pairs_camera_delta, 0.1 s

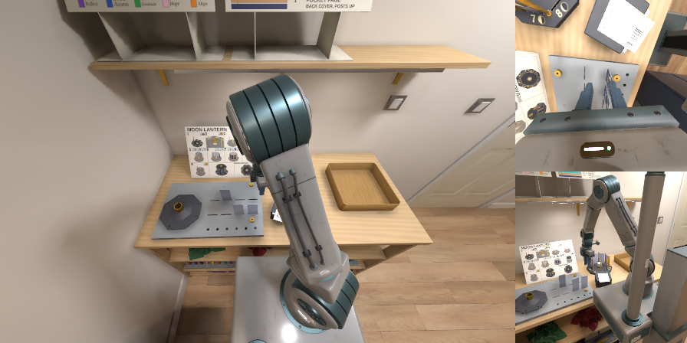R 14 77 755, 0 66 75, 22 73 -64, 30. Base. Head -1 49. Camera 812, 0 -66 -75

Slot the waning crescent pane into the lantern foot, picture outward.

position x=-32 y=+30 z=+1 rotation rx=+0.0 ry=+5.6 rz=+7.1 | base forward=+0 left=+0 turn_left=+0.0 | head pan=+0.0 tilt=-0.1
